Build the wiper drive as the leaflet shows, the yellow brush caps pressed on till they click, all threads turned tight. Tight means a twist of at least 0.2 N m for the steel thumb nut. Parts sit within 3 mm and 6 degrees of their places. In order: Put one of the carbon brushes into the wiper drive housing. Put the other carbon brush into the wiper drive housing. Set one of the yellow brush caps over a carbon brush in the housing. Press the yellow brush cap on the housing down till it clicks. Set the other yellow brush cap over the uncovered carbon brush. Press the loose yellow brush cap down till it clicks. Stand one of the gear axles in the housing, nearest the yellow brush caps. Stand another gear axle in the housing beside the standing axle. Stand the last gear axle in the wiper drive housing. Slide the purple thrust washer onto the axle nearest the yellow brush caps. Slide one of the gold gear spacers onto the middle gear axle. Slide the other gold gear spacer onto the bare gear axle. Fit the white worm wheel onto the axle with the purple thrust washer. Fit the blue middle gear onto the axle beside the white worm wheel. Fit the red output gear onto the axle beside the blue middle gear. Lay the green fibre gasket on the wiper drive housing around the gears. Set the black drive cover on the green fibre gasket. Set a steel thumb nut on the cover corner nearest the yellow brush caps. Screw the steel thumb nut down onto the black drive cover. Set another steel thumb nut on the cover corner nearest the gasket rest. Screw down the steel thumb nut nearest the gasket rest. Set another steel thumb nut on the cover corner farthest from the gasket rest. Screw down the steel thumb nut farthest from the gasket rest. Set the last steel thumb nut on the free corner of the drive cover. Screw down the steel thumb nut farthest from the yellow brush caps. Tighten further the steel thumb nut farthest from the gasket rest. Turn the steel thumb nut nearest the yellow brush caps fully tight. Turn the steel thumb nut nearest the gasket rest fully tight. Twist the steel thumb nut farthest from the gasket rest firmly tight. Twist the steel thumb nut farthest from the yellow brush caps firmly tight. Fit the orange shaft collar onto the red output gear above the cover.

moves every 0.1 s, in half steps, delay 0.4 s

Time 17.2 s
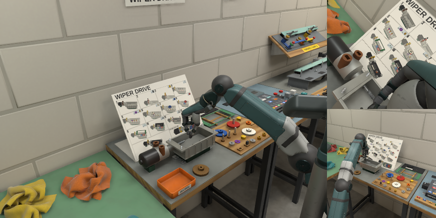C525 R525624463497600494420501560000t516538624i517556626m506545563e613625415

Re533444481
Re533444481
Re533444481
Re533444481
Re533444481
Re533444481
Re533444481
Re533444481
Re533444481
Re533444481
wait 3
R500496500e500496500
R500490500e500490500
R500482500e500482500
R500476500e500476500
R500470500e502468499
R502464499e502462499
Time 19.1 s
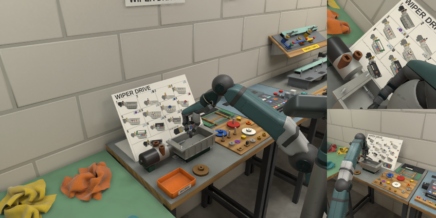C525 R525623463497600494420501560000t516538624i517556626m506545563e613625415

R502456499e497462502
R500450500e487468507
R498448501e483472510
R500450500e487466507
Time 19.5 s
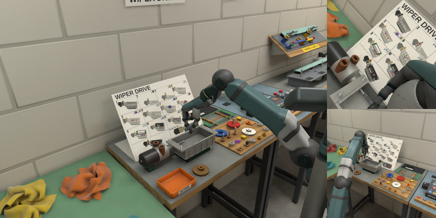C525 R525618463497600494420501560000t516538624i517556626m506545563e613620416

R502452499e495462503
R500456500e498458501
R498460501e502454499
R500458500e503454498
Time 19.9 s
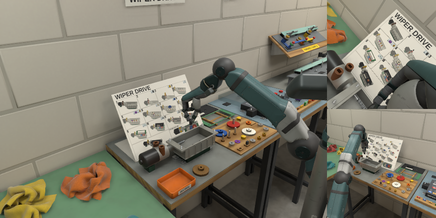C525 R525607463497600494420501560000t516538624i517556626m506545563e611613417

R502454499e500458500
R500458500e502456499
R500458500e500458500
R500458500e500458500
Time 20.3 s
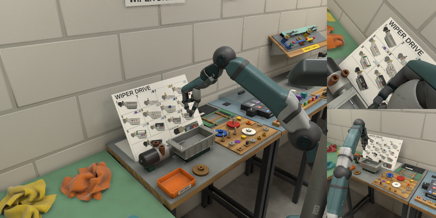C525 R525598463497600494420501560000t516538624i517556626m506545563e611604417

R500458500e502456499
R500456500e498458501
R502456499e500456500
R500458500e502456499
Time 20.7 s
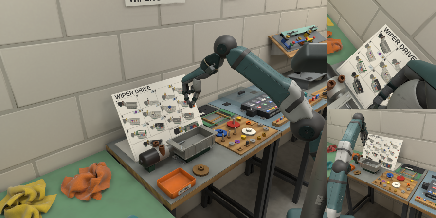C525 R525589463497600494420501560000t516538624i517556626m506545563e611595417

R500458500e503454498
R500454500e498458501
R500456500e500456500
R500458500e503454498
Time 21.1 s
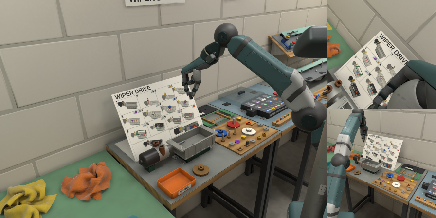C525 R525580463497600494420501560000t516538624i517556626m506545563e611587417

R500456500e500456500
R502456499t502511497i501487495e502456499
R500458500e502456499
R500456500e500458500
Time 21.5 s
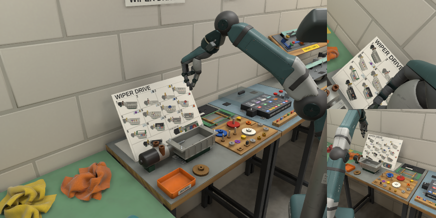C525 R525571463497600494420501560000t516538624i517556626m506545563e611577417

R500454500e497460502
R500458500e502456499
R502458499e502456499
R502456499e498460501
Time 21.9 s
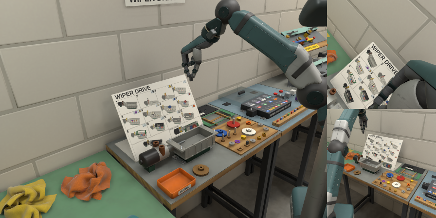C525 R525562463497600494420501560000t516538624i516556625m506545563e611568417

R500456500e497460502
R500458500e502454499
R500456500e502456499
R502456499e500456500
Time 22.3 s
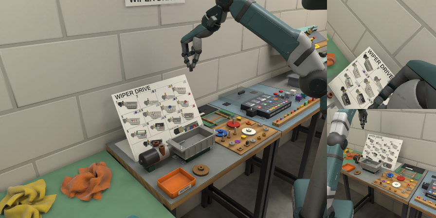C525 R525553463497600494420501560000t516538624i516556625m506545563e611559417

R500458500e502456499
R500458500e502456499
R500456500e500456500
R500456500e502454499
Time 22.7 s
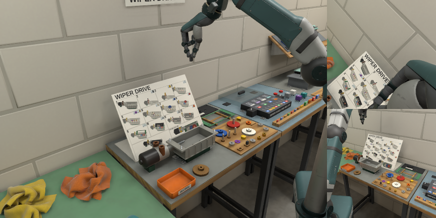C525 R525544463497600494420501560000t516538624i516556625m506545563e611550417

R500460500e508448494
R502466499e517442490
R502470499e516452491
R502478499e507470495
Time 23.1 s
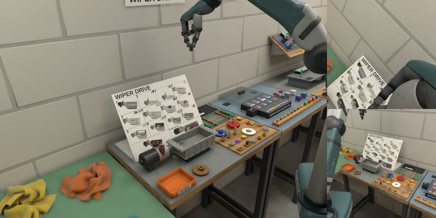C525 R525535463497600494420501560000t516538624i516556625m506545563e611541417

R500486500e500486500
hold
hold
hold
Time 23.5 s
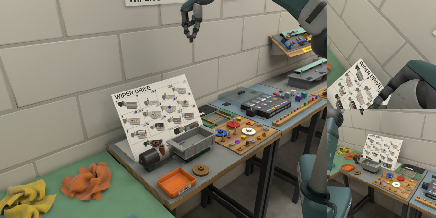C525 R525529463497600494420501560000t516538624i516556625m506545563e613530415

Rt501512496 B498500499
B491500497
B480500493
B468500488
B458501483
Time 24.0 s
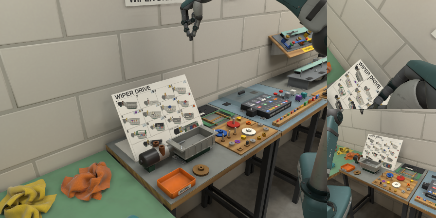C525 R525527463497600494420501560000t516538624i516556625m506545563e613529415

B449501480
R501500502 B442501478
B436501477
B432502474
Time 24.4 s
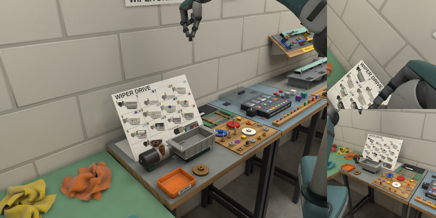C525 R524527460496600493420501561000t516538624i516556625m506545563e611529409

B430502474
B431502475
B433502476
B438501477
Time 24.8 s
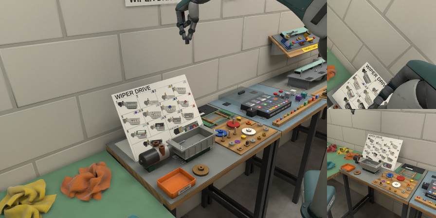C525 R519528445496600494425501566000t516538624i516556625m506545563e604529390

B444501480
B452501482
B461501485
B471501490
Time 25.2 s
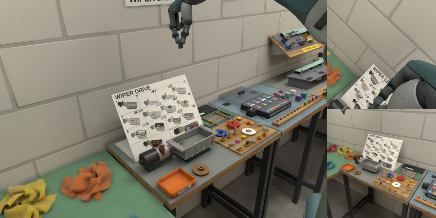C525 R513527429496600494430501571000t516538624i516556625m506545563e593529368

B483500495
hold
hold
hold
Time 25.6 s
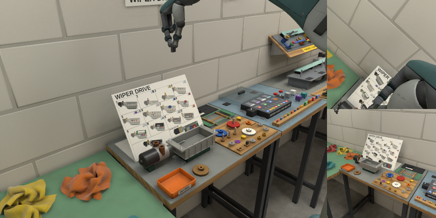C525 R508527417495600495434501575000t516538624i516556625m506545563e584529352

hold
R499498496
Rt500512496i502487495
hold
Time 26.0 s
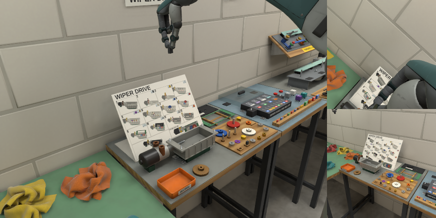C525 R506528415495600495435501576000t516538624i516556625m506545563e582529348

hold
R495528513
R491560529500502500500
R486582539500504500500
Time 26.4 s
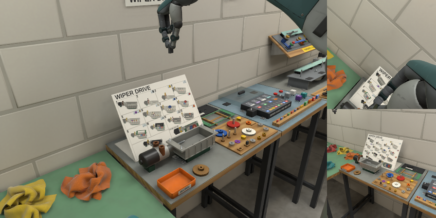C525 R506527414495600495435501576000t516538624i516556625m506545563e582528348

R484592543501504502500
R484596546501504502500
R485596545501504502500
R485598548501504502500
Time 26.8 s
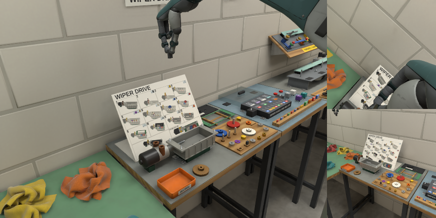C525 R506531416496600495435501576000t515538624i516556625m506545563e584527347

R485598548
R484598546501504502500
R484596546
R485596548501502502500
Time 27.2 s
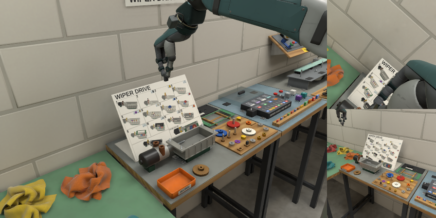C525 R502553426495600495437501578000t515538624i516556625m506545563e585527348

R485596548503502500500
R485596548501504502500
R485596545501504502500
R484598546
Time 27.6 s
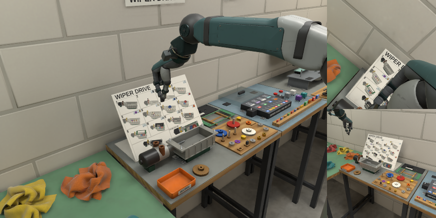C525 R498573436494600495439500580000t515538624i516556625m506545563e582531353

R484596546501502502500
R484596546501502502500
R485594545501502502500
R486588542501502502500
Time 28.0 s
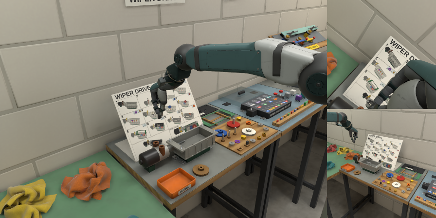C525 R495591445494600496441499581000t515538624i516556625m506545563e577539360

R488574535501502502500
R494544522
hold
R500500500501500502500
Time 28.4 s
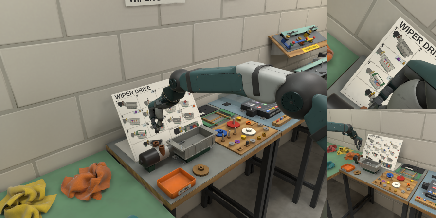C525 R491614455493600497443499582000t515538624i516556625m506545563e571551369

hold
hold
hold
R502502499501500502500
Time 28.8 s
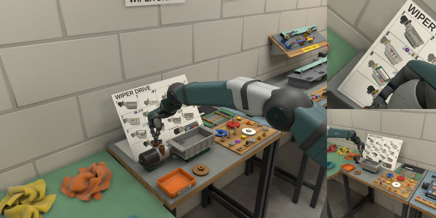C525 R489624461493600497443498582000t515538624i516556625m506545563e569560373

R502506499
R502506499501500502500
R500506500
R500506500
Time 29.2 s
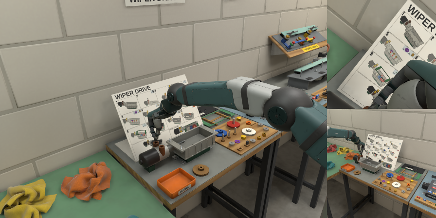C525 R489624461493600498444498582000t515538624i516556625m506545563e569559373

R500506500
R500506500
R502506499
R502506499
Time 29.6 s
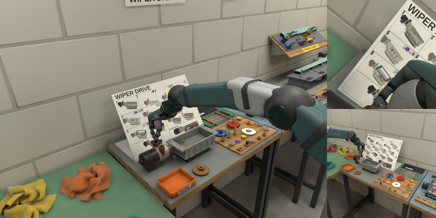C525 R490626460492600499444496583000t515538624i516556625m506545563e569559373

R500506500
R500506500
R500506500
R500506500
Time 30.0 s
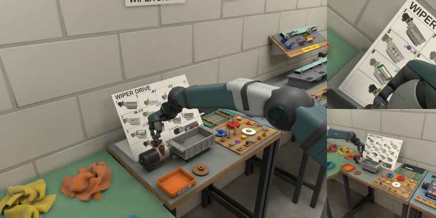C525 R490627460492600499444496583000t515538624i516556625m506545563e569559373

hold
R500502500
hold
hold
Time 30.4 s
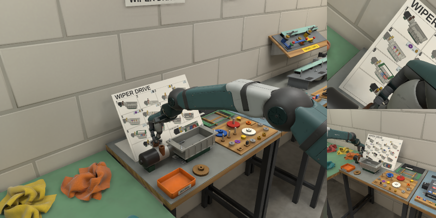C525 R490628460492600499444496583000t515538624i516556625m506545563e569559373

Rt501506498i501494498
Rt500501500i500499500
Rt500498500i500502500
Rt500496500i500504500
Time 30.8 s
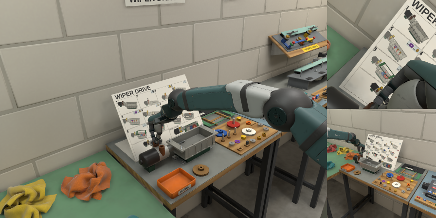C525 R489629461492600499444496583000t515538624i516556625m506545563e569560373

Rt500496500i499504500
Ri499503500
Rt500498500m500499505
Ri500501500m500499504
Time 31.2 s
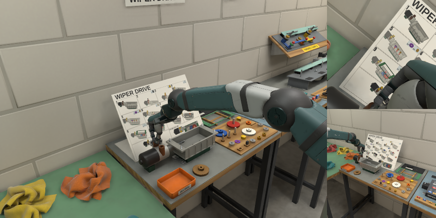C525 R489629460492600499444496583000t515536625i516557626m506545563e569560373

Rm500499507
hold
Rm500501504
Rm500501503
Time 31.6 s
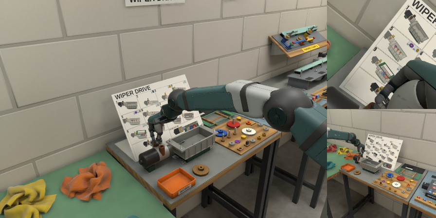C525 R489629461492600499444496583005t515533625i515561626m506544565e569560373

R503480498m500500502
R505448494m500500502
R517440473502498499500t501498500i500502500m500500502
R535464438502494499500
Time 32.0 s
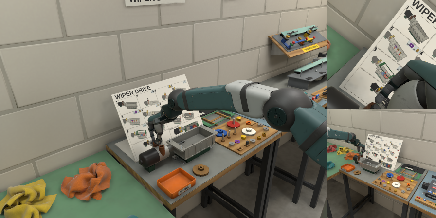C525 R489629461492600499444496583006t515532625i516562626m507544570e569560373

R549496413500494497500t500498500
R554516407500492497500
R552528408500492497500
R552532408499492496500
